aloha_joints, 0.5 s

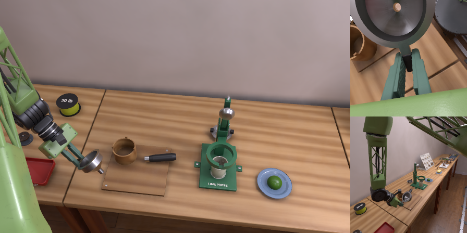R joints -18 55 116 -33 47 -8, 654 87 97, -35 -53 -77, -84 55 0, 13. Torso joints 816. Base. Camera 82 -167 953, 66 -6 -75, -11 -99 -1
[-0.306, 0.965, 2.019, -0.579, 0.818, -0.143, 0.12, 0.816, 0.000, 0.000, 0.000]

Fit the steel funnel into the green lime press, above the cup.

[-0.306, 0.966, 2.017, -0.580, 0.819, -0.144, 0.00, 0.816, -0.010, -0.047, 0.021]
